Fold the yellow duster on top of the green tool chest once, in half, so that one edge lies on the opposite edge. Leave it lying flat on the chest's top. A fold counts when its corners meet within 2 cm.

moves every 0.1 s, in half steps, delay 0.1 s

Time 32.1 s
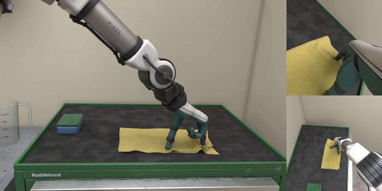C516 R536573395500600500595500531067t515488623i516597626m506543574r490540566e441464351

R496484497
R496468497
R496454499i499505500
R494450503i498512498
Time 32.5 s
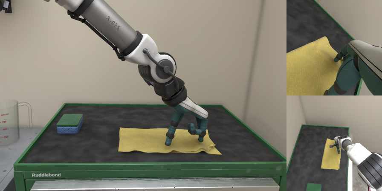C516 R536569395499600499595502531065t515488623i517592627m506543574r490540566e439464350

R491456507i499511497
R491466507
R493480505i500503499
hold
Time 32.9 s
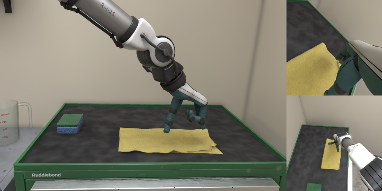C516 R534561396498600499595502531070t515488623i516602625m506543574r490540566e434463348

hold
hold
R498496498
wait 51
R504500501500516498500t500506502i500497501e476526541
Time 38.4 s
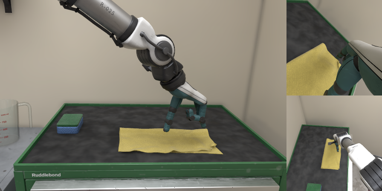C516 R534561397498600499595502531071t515488623i516605624m506543574r490540566e434463348

R508504503500530498500t500518502i499488502e458548573
R507504507501536496500i499488501e455558581
R511502506501536496500i500488500e461562577
R509504505501536496500t500508499i500491499
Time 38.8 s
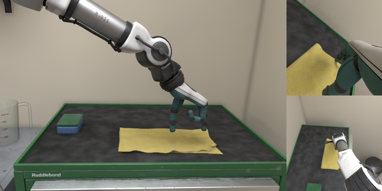C516 R537562398500600500600500507047t515505625i515591626m506543574r490540566e425474364

R509504507501536496500t500504500i500490500
R509504505499536496500t500505500i500495500
R511504506499536496500t500502500
R509504507498536498500t500507500i500495500m500500498r500500498
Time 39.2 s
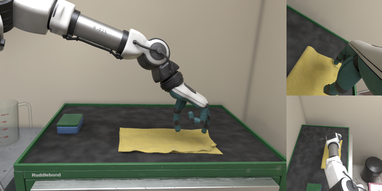C516 R539564399503600499598497483038t515510625i515583625m506543574r490540566e421486375

R509504505500536498500t500499500i500498500m500500501r500500499
R509504505499536496500t500504500i500493500m500500499r500500499
R511502506499534496500t500499500i500501500m500500501r500500501
R511504506498536498500
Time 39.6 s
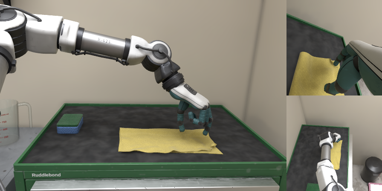C516 R542566402505600498588495454032t515514625i515578625m506543574r490540565e421504389

R511504506498536498500
R509504507498534498500
R507504505498530498500
R504500501498518500500
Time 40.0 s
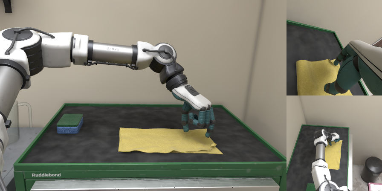C516 R544567403506600495574492433034t515513625i515581625m506543574r490541566e427515395

R500498500500508500500
R498496498
hold
R498498498
R498510498
